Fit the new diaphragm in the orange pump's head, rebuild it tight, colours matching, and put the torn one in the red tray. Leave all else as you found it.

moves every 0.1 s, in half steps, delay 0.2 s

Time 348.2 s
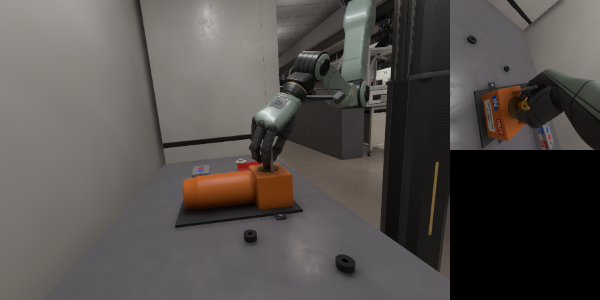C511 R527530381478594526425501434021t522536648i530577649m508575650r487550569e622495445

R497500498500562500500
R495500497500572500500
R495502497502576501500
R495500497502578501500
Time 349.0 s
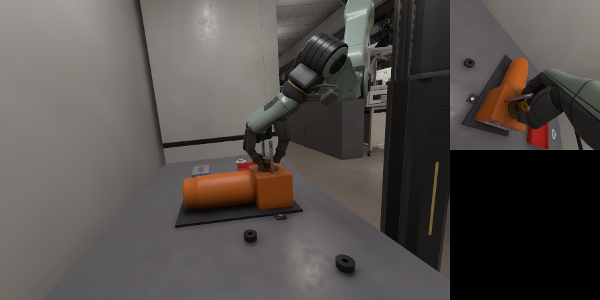C511 R527531380511594532405501531023t521535648i531577649m508577650r487550571e606484422

R499500502502508501500t499508499i500498500m500495499r500499505
R504500500501466498500t501518495i499493498m500491497r500500498
R507498500501434498500t502525492i499489497m500489495
R506500501500420500500m500489495r500500496
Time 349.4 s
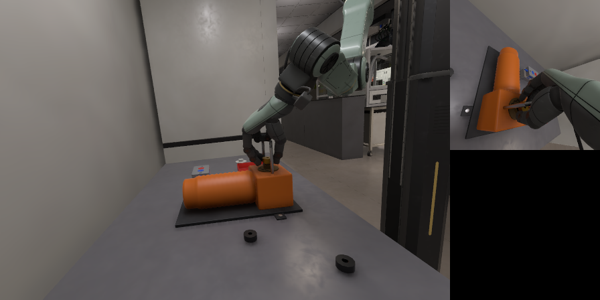C511 R527530380514594532408501540021t520536648i530576649m508575650r487549578e604482419

R506500501499418502500i499490497m499487494r500500497
R505498503497420501500t500522493m499487495r500500497
R505500503498424499500r500500497
R503500502500428500500r500501497
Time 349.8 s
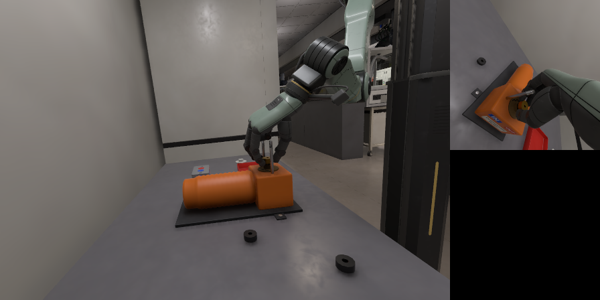C511 R527530380493594534402501480018t522538648i531576649m507575650r487549573e616491435

R502498504500432500500
R502498504499446502500t499522492r500501497
R501498503497474501500
hold
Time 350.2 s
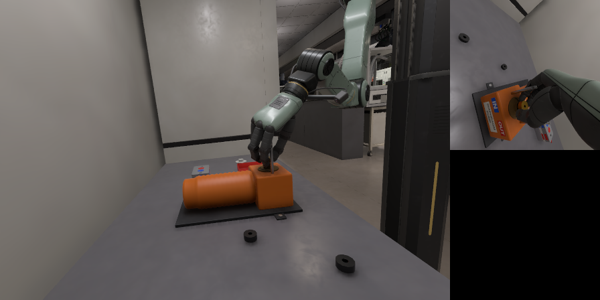C511 R527530381478594527423500436018t522538648i531575649m507575650r487550570e622495445

Rr499502499
hold
hold
Rt497522493
R499498502500498500500
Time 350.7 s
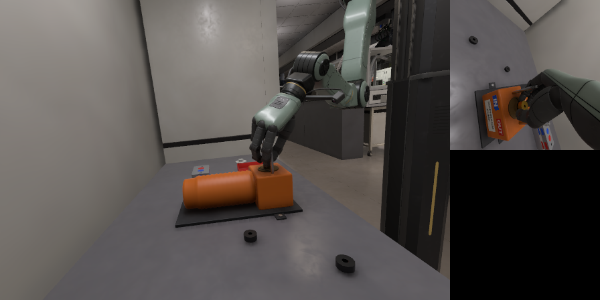C511 R527530381478594526425501434018t522538648i531576649m507575650r486552568e622495446

hold
hold
R499498502499500502500t498512496i499495498m500493497
R499498502499506502500t500501500i500499500m500499500
R497498501500528500500t500499500i500501500m500501500
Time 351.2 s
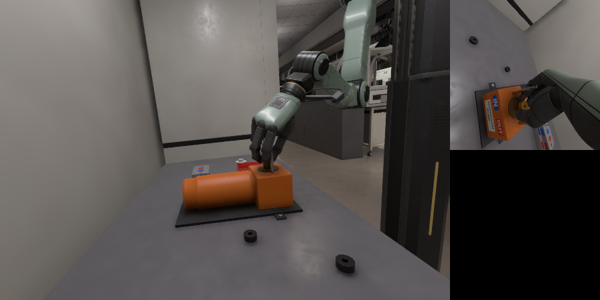C511 R527530381478594526425501434018t522537648i531576649m507574650r486552568e621495446

R497498498500552500500
R495500497502566501500t500500499i500501500m500501500
R495500497502574501500i500501500m500501500
R495500497500578500500
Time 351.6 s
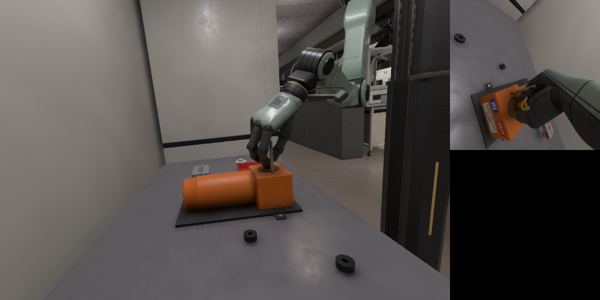C511 R527530381486594531410501457023t521535649i531577649m507576650r486552568e618493439

R495500497500580500500
R494498499502580501500i500499500
R493498500501580498500i500498500
R494500501501566498500t498498501i499499501m501497500r501497512
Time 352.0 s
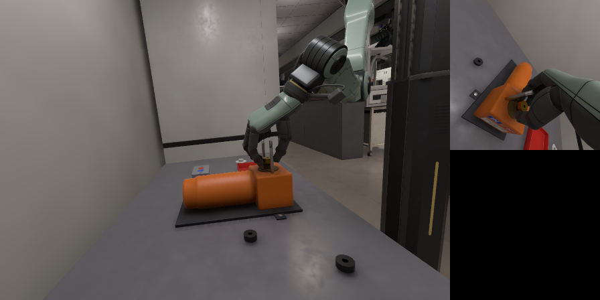C511 R527530381505594533401500515024t521534648i531578649m507577650r486552568e608485424

Ri499497501
R502500501500490500500t499502500i499500500m500498499
R506498499500452500500t500512497i499496498m500495497r500500501
R509498501500428500500t501519495i499494497m499492496r500500496
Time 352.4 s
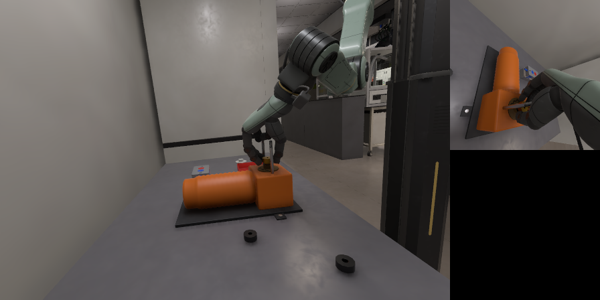C511 R526530380517594530412500548024t520532649i530576650m508575650r487549578e602480418

R508500503500420500500t501520494i499492497m500490496
R506500501500418500500t501520494i499490497m499489495r500500496
R505498503500420500500t500520493m500488495r500500497
R505498503497424501500t500522493i499488497m499487495r500500497
